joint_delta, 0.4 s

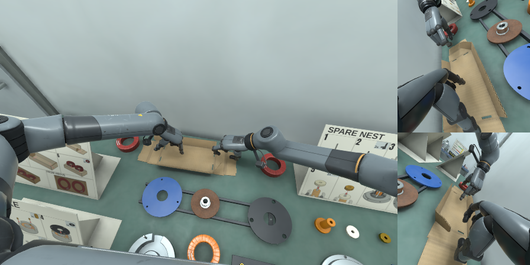R joints 49 52 -86 80 -40 23 92, 521 -60 64, 6 18 -98, 26 95 19, 22, tips 17 19 108, 26 73 109, 6 44 75, -13 40 67. L joints 53 58 -79 99 79 -46 -29, 528 174 63, -2 27 -96, -21 94 27, 68, tips 17 13 122, 28 -100 125, 6 -44 75, -13 -40 67. Torso joints 819. Base. Head 6 52. Camera 124 8 717, 61 6 -79, 10 -99 0

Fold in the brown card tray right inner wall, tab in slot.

R514483513395519676387501t500500500i500500500m500500500r500500500 L467495507549362525748503t500500499i501495498m500500500r500500500 B500500500 E499499
